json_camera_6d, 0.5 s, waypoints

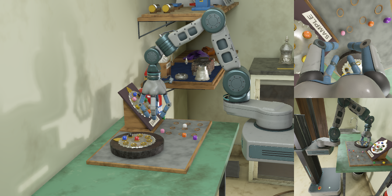R 35 69 1863, 3 96 28, -12 29 -95, 45, tips 0 -32 158, 32 0 158, 0 32 157, -31 0 158. Base. Camera 688, -5 -96 -27
{"arm": {"position": [0.035, 0.069, 1.863], "rotation": [0.992, 0.009, -0.123, -0.121, 0.285, -0.951], "gripper": 0.045, "thumb": [0.000, -0.032, 0.158], "index": [0.032, 0.000, 0.158], "middle": [0.000, 0.032, 0.157], "ring": [-0.031, 0.000, 0.158]}, "base": [0.000, 0.000, 0.000]}

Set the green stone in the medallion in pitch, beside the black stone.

{"arm": {"position": [0.088, 0.014, 2.023], "rotation": [1.000, -0.011, -0.005, -0.001, 0.298, -0.954], "gripper": 0.045, "thumb": [0.000, -0.032, 0.158], "index": [0.032, 0.000, 0.158], "middle": [0.000, 0.032, 0.157], "ring": [-0.031, 0.000, 0.158]}, "base": [0.000, 0.000, 0.000]}
